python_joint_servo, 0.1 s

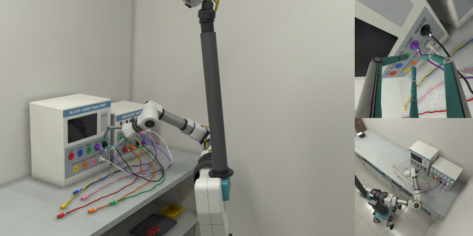R joints 84 88 -46 116 -111 72 37, 621 -440 1069, 80 -13 -59, -58 9 -81, 37, tips 0 -25 199, 22 13 199, -22 12 199. Torso joints 222. Base. Camera -2 1280 1660, 15 -96 -23, -98 -17 6
arm.servo_j([1.458, 1.534, -0.802, 2.023, -1.938, 1.257, 0.648])
arm.gripper.move(0.037)
arm.move_thumb(0.000, -0.025, 0.199)
arm.move_index(0.022, 0.013, 0.199)
arm.move_middle(-0.022, 0.012, 0.199)
torso.move(0.222)
base.move(0.000, 0.000, 0.000)

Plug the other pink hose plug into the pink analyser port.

arm.servo_j([1.421, 1.601, -0.822, 2.016, -1.745, 1.087, 0.413])
arm.gripper.move(0.038)
arm.move_middle(-0.022, 0.013, 0.199)
